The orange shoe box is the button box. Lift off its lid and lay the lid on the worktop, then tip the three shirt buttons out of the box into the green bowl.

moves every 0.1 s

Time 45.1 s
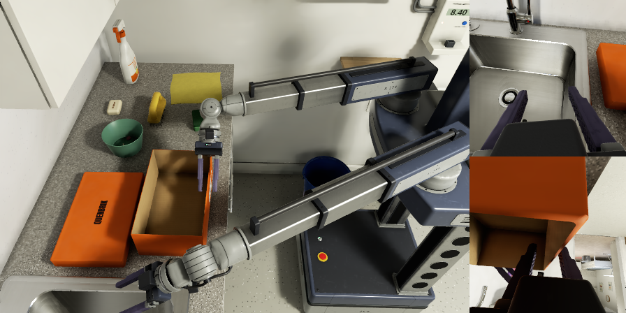C548 R475711412496560420600500495033e502674467 L426711330419559491483492598060e499674347

R501469512483500500500
R501466518482499500500
R500465525482500500500
R500465531483500500500
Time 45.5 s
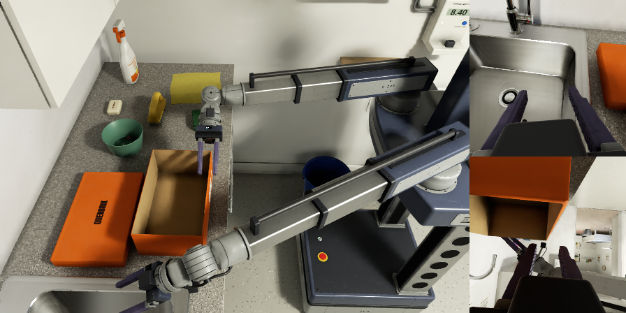C548 R475698419496539408600500496033e502674479 L426711330419559491483492598060e499674347

R501471528486500500500
R501479521490500500500
R501488511
hold
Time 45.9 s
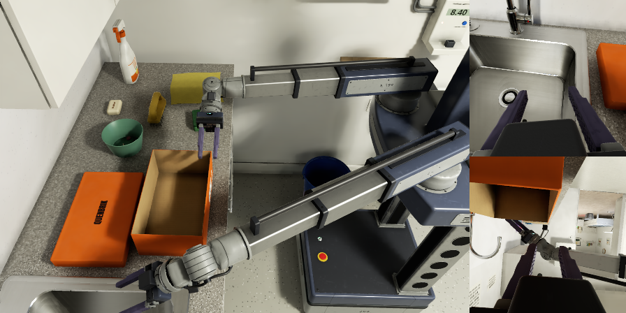C548 R476691427496528404600499496033e503674489 L426711330419559491483492598060e499674347

hold
R501498501
hold
hold
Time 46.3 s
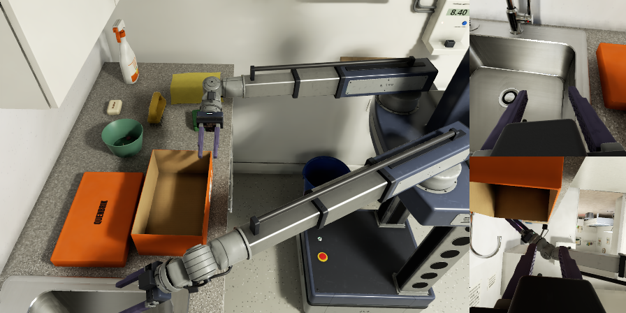C548 R476691427496528404600499496033e503674489 L426711330419559491483492598060e499674347

hold
hold
hold
hold
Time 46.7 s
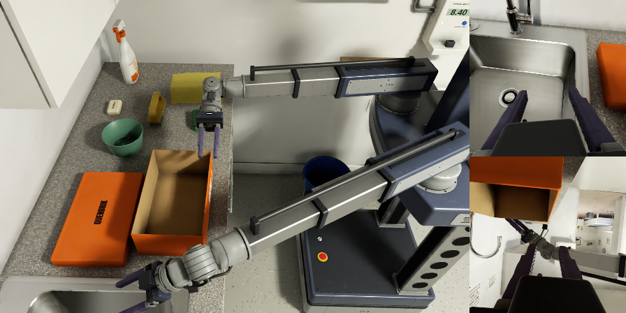C548 R476691427496528404600499496033e503674489 L426711330419559491483492598060e499674347

done
